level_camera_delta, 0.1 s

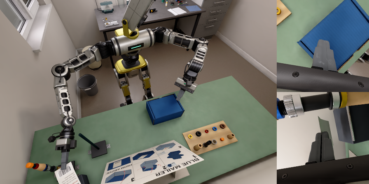R -371 672 61, 11 22 -97, -13 97 21, 0. L 220 649 413, -31 87 -40, -79 0 61, 0. Base. Camera 828, -3 81 58, 100 3 0

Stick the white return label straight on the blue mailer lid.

R517494516500500500499 B500500500
